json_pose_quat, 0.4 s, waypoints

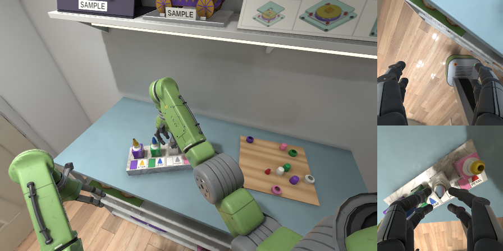R 570 -13 144, 0 0 -100, -57 -82 0, 31, tips 19 -23 147, 18 23 147, -18 22 147, -18 -23 147. L 395 334 74, 0 0 -100, 0 -100 0, 126, tips 18 74 147, 18 -74 147, -18 -74 147, -18 74 147. Base. Head -10 45. Camera 114 -13 690, 70 -12 -71, -17 -99 0
{"right": {"position": [0.570, -0.013, 0.144], "rotation": [0.001, -0.955, 0.297, 0.001], "gripper": 0.031, "thumb": [0.019, -0.023, 0.147], "index": [0.018, 0.023, 0.147], "middle": [-0.018, 0.022, 0.147], "ring": [-0.018, -0.023, 0.147]}, "left": {"position": [0.395, 0.334, 0.074], "rotation": [0.000, 1.000, 0.000, -0.001], "gripper": 0.126, "thumb": [0.018, 0.074, 0.147], "index": [0.018, -0.074, 0.147], "middle": [-0.018, -0.074, 0.147], "ring": [-0.018, 0.074, 0.147]}, "base": [0.000, 0.000, 0.000], "head": [-0.173, 0.784]}

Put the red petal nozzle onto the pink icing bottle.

{"right": {"position": [0.567, -0.023, 0.195], "rotation": [-0.003, -0.950, 0.313, 0.001], "index": [0.018, 0.024, 0.147], "middle": [-0.018, 0.023, 0.147]}, "left": {"rotation": [0.000, 1.000, 0.000, 0.000]}}
